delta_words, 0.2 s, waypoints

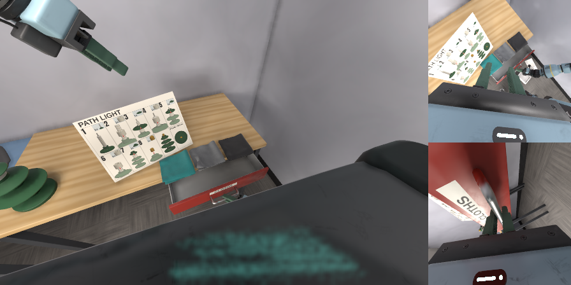R 58 730 267, -82 27 50, 13 94 -30, 12. L -206 115 310, 28 83 49, 87 0 -50, 35. Base. Head -17 49. Camera 1433, 0 75 66, 100 0 0

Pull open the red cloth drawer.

R right 12 down 2 near 23 tipnear 1 tipright 1 close 12 L right 1 up 1 near 2 tipaway 0 B501500500 E501499
